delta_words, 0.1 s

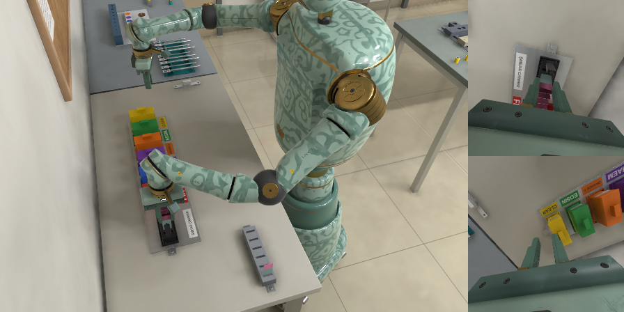R -315 859 1230, 0 100 0, 4 0 -100, 24. L -197 949 688, -2 100 -3, -96 -3 -29, 25. Base. Camera 1039, 0 71 70, 100 0 0

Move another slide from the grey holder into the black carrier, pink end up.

R right 0 L left 2 down 5 tipright 1 close 3 B500500500
